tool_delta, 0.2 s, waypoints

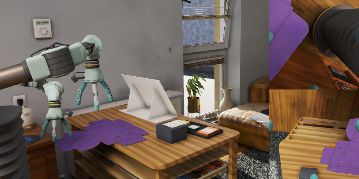R -183 289 1191, 0 100 0, -19 0 98, 142, tips 0 -82 147, 71 41 147, -71 41 147. L -426 502 1378, -2 97 -23, 18 -22 -96, 142, tips 0 82 147, 71 -41 147, -71 -41 147. Base. Camera 1312, -1 20 98, 100 6 0

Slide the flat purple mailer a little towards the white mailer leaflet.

R500500500500500500500 L503477494513504509500m500500500
